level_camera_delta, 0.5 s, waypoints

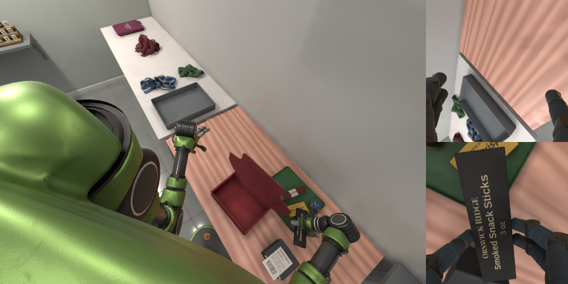R 427 901 89, 11 99 -4, 92 -12 -37, 45, tips 0 -37 145, 12 25 147, -12 26 146. L -71 753 502, 31 75 59, -46 66 -60, 126, tips 0 75 145, 12 -74 147, -12 -74 147. Base. Camera 1005, 0 84 55, 100 0 0

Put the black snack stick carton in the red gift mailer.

R390485441496448495485t500508499i500492498m500492498 L500500500 B500500500
